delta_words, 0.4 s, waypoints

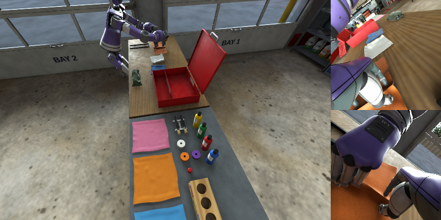R -44 858 1817, 0 100 2, -17 -2 99, 11, tips 15 28 124, 16 64 124, 7 43 73, -10 40 65. L -146 858 1798, 1 100 -3, -18 3 98, 12, tips 15 -29 124, 16 -67 125, 6 -43 73, -10 -40 66. Base. Camera 1734, -1 76 64, 100 2 0

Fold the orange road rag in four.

R down 5 cw 1 close 11t501516496i501487497m500500495r500500496 L down 4 ccw 1 close 12t501485497i501513497m500500494r500500496 B500500500
